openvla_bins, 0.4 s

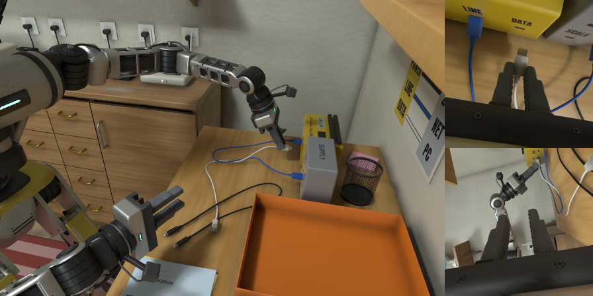R -91 100 619, 65 -42 64, -1 83 56, 26. L 172 -14 915, 45 80 39, -23 53 -82, 15. Base. Camera 552, 1 -84 -55

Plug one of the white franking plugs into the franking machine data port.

128 128 128 128 128 128 60 134 137 133 128 127 128 0 128 128 128
